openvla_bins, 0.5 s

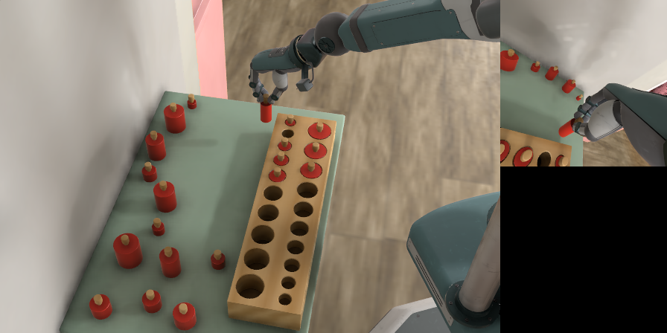R 33 -145 1358, -6 62 78, -85 -44 28, 5, tips 15 35 124, 24 55 125, 6 55 125. Base. Camera 1062, -2 -66 -75

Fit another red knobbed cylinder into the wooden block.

160 145 116 128 128 128 0 128 128 128 128 128 128 128 128 128 128 128 128
